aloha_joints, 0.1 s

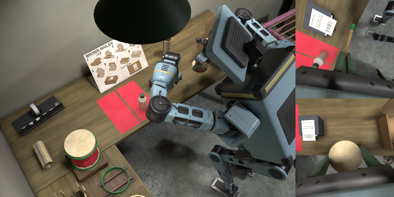R joints 131 24 -82 121 81 -99 96, 458 -60 188, 31 -1 -95, -3 -100 0, 84. L joints 145 40 -99 110 105 -88 -23, 488 167 189, 0 -1 -100, -100 2 0, 8. Torso joints 257. Base. Camera -143 1039 1531, 40 -44 -81, -76 -65 -3
[2.532, 0.703, -1.732, 1.926, 1.826, -1.530, -0.394, 0.07, 2.282, 0.427, -1.424, 2.109, 1.414, -1.733, 1.684, 0.77, 0.257, 0.000, 0.000, 0.000]

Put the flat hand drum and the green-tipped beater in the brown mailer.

[2.532, 0.701, -1.732, 1.925, 1.826, -1.531, -0.393, 0.07, 2.281, 0.427, -1.424, 2.111, 1.414, -1.733, 1.685, 0.74, 0.257, -0.007, -0.034, 0.000]
